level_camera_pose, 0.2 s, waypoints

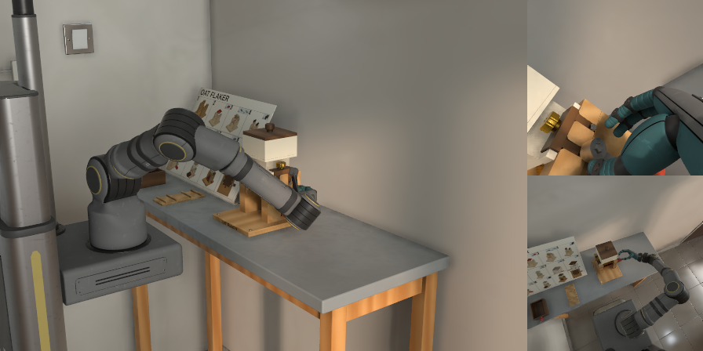R 60 501 1591, -57 3 82, 80 23 55, 36, tips 13 15 104, 20 64 106, 5 64 105. Base. Camera 610, 0 28 96, 100 1 0
R515625648443503582580523555036t500500500i500500500m500500500 B500500500

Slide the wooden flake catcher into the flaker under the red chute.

R518624643442504581580521556062t500485500i500515500m500515500
